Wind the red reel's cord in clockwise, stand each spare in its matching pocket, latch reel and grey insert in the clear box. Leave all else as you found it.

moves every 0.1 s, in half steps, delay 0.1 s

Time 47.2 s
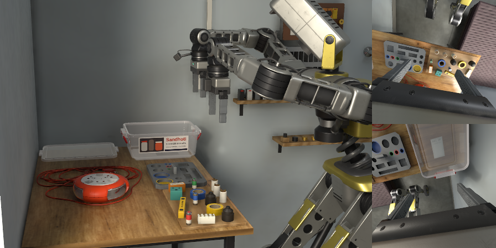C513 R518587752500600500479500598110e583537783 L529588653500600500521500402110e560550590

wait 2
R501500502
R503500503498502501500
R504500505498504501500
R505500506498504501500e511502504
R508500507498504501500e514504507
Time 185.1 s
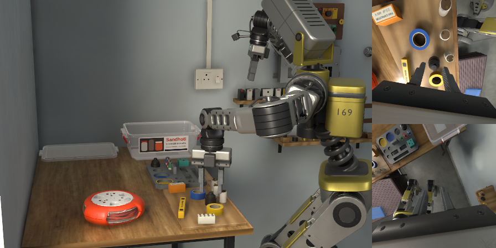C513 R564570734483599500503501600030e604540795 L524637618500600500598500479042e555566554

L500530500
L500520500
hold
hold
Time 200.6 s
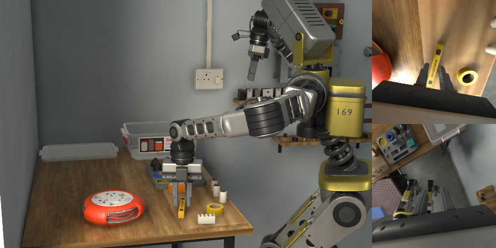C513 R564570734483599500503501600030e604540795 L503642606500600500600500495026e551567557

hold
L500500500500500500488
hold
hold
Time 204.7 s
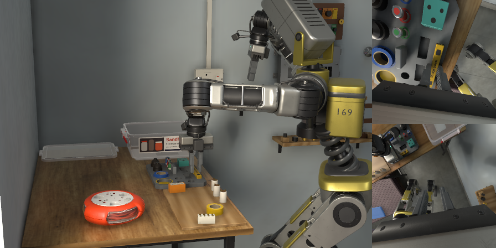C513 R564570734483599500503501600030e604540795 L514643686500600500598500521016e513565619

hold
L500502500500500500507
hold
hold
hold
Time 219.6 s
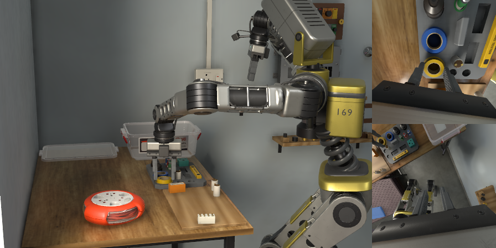C513 R564570734483599500503501600030e604540795 L488643665500600500600500500046e516563603

hold
hold
hold
L500502500500500500508
hold
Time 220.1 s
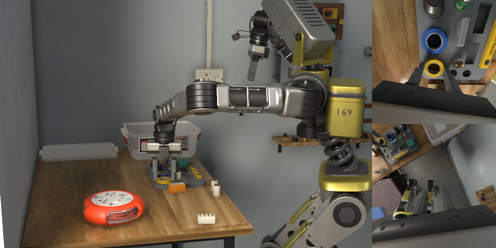C513 R564570734483599500503501600030e604540795 L488643665500600500600500500049e516564603

L500500500
L502482499
L503458497
L515452469500488500500
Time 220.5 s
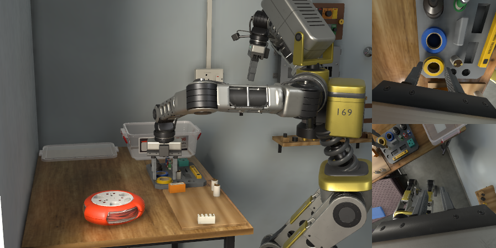C513 R564570734483599500503501600030e604540795 L488641665500600500600500500054e516563603

L532464435500474500505
L542482417500468500500
L541498422500468500500
L533512441500476500500
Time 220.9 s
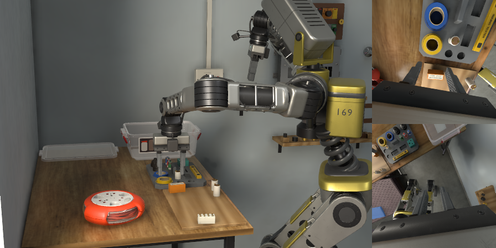C513 R564570734483599500503501600030e604540795 L495635652500600500598500518059e521559590

L519520460500484500500
L510518478499492498500e508500488
hold
hold
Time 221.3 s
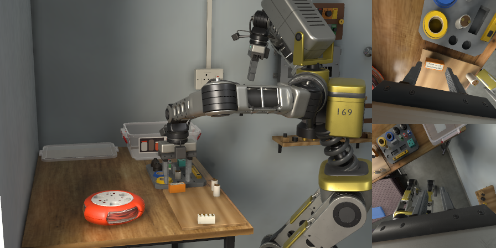C513 R564570734483599500503501600030e604540795 L498638644500600500596500528059e525560581

hold
hold
L499502503498498501500
L500506504
L500512504500498500500
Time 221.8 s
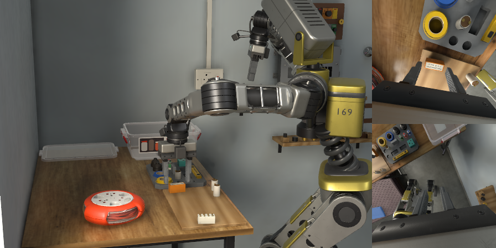C513 R564570734483599500503501600030e604540795 L498638645500600499596500529059e525559582

L501514502
L500516500
L500516500
L500510500
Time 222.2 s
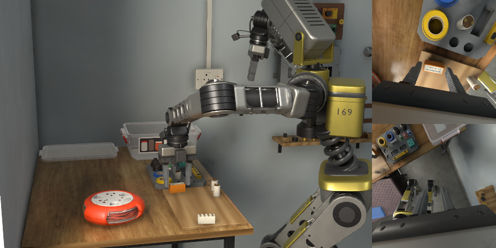C513 R564570734483599500503501600030e604540795 L498641645500600500595500530059e524561583

L500504500
hold
L499500498500500500488
hold
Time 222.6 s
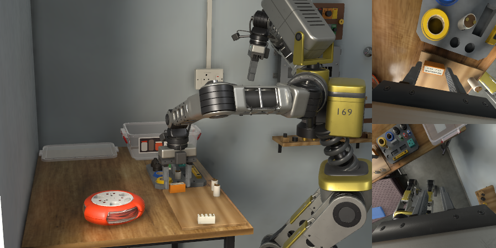C513 R564570734483599500503501600030e604540795 L498642645500600500595500530058e524561583

L500500500
hold
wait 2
L501472502500502500500
L501446506500508500500
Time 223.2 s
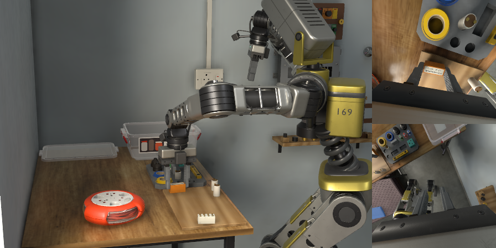C513 R564570734483599500503501600030e604540795 L499642645500600500596500530049e524561583

L505446520500528500500
L509466533500548500500
L511482543500560500500
L511490543500562500500
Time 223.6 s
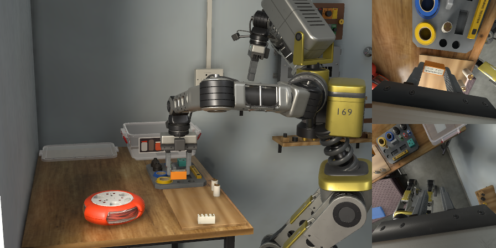C513 R564570734483599500503501600030e604540795 L500632650500600500600500505049e524558584

L511496543500562500500e483492536
L511498543500562500500
L511500543500562500500
L513500543500562500500
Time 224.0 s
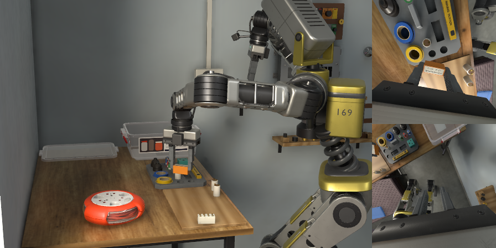C513 R564570734483599500503501600030e604540795 L502631659500600500592500460049e520557591

L513502543500562500500
L511504543500562500500
L511506543500562500500
L511506543500562500500e489498543
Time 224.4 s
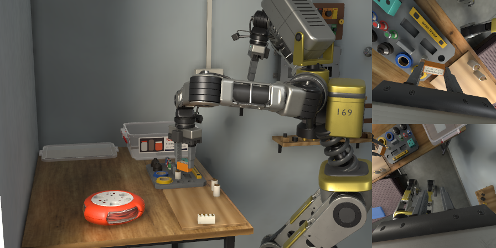C513 R564570734483599500503501600030e604540795 L505632668500600500564500424049e517557599

L511510543500562500500
L510516542502560499500
L509530529502542499500
L502538514501520502500
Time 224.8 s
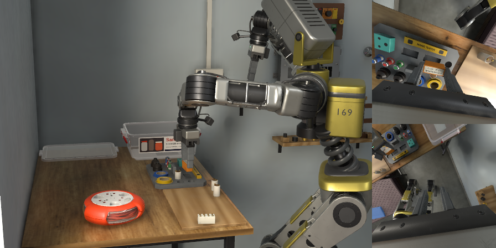C513 R564570734483599500503500600030e604540795 L507635677500600500526500403049e515559608

L502528504501506502500
L500510500500502500500
hold
hold
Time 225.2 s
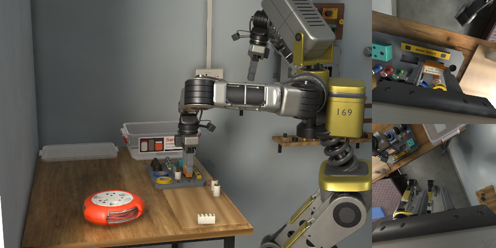C513 R564570734483599500503501600030e604540795 L507639678500600500520500402049e514562610

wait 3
L500500500
L501502502
L501504502
L500506500
L500508500
L500510500
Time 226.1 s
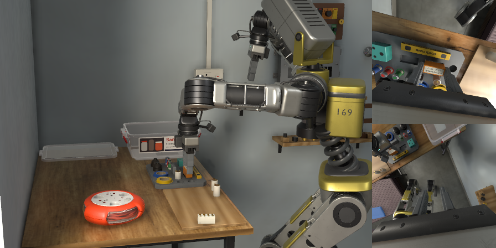C513 R564570734483599500503501600030e604540795 L507640678500600500520500402049e514562610

L500512500
L500512500
L500510500
L500506500
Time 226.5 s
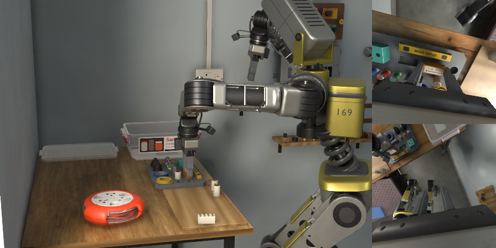C513 R564570734483599500503501600030e604540795 L507643678500600500520500402049e514563611

hold
hold
L500500500500500500507
hold
hold
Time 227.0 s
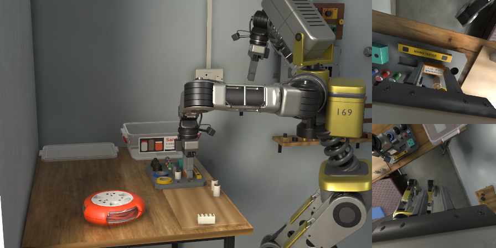C513 R564570734483599500503501600030e604540795 L507643678500600500520500402057e514564611

hold
L500494500
L500470500
L507446490500494500492
L527444459500480500500
